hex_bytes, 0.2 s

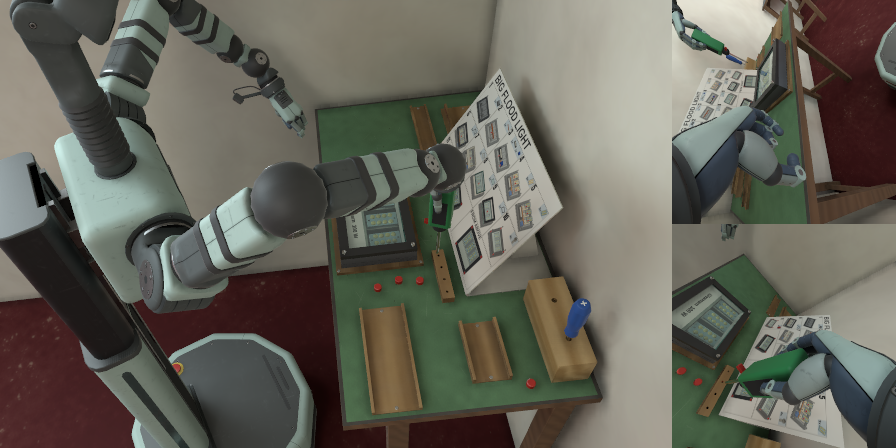R 127 818 728, 6 100 -1, 17 -1 99, 35, tips 13 14 104, 17 62 105, 4 61 105, -10 59 102. L -185 1015 1153, 19 98 7, -60 6 80, 20, tips 14 -17 90, 14 -62 91, 5 -37 62, -8 -34 56. Base. Camera 1869, -6 77 64, 100 8 0

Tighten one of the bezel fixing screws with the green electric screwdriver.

94E939843821803956BE7800800800800800800800800800800800800800804801800800800C17800800800800800800800800800800800800800800800
